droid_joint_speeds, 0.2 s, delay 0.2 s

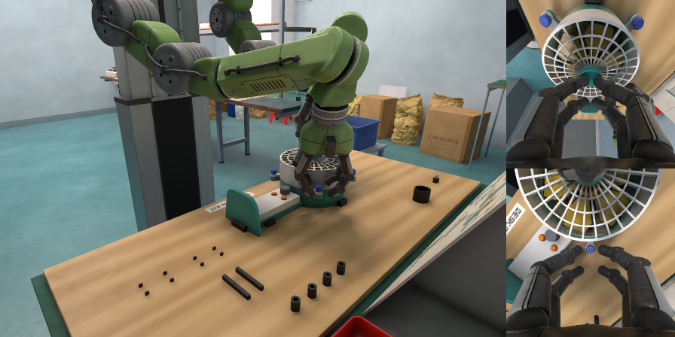R joints -19 16 29 55 143 136 106, 506 9 83, -18 18 -97, 70 71 0, 22, tips 18 -19 147, 18 19 146, -18 19 146, -18 -19 146. L joints -2 -33 72 68 157 132 -39, 428 79 141, 0 -42 -91, 100 1 0, 4, tips 18 11 146, 18 -10 146, -18 -10 146, -18 10 147. Torso joints 774. Base. Camera 853 -475 351, -70 61 -37, 67 75 -2

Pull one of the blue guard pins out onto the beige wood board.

[0.00, 0.01, -0.07, 0.00, 0.06, -0.10, 0.06, 0.90, 0.000, 0.027, 0.003, 0.000, -0.022, 0.000, 0.000, -0.027, -0.001, 0.000, 0.027, -0.001, 0.00, 0.00, 0.00, 0.00, 0.00, 0.00, 0.00, 0.94, 0.004, -0.005, 0.001, 0.000, 0.000, 0.000, 0.000, 0.000, 0.000, 0.000, 0.000, 0.000, 0.000, 0.000, 0.000, 0.00]
